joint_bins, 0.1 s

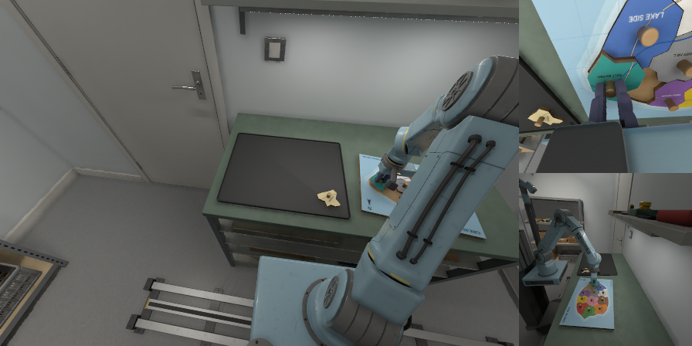R joints 23 34 -2 111 -8 40 -35, 494 -198 44, 1 0 -100, -4 -100 0, 13. Torso joints 537. Base. Camera 14 194 637, 61 8 -79, 13 -99 0

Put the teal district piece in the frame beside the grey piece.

127 128 127 129 127 126 129 2 128 128 128 128
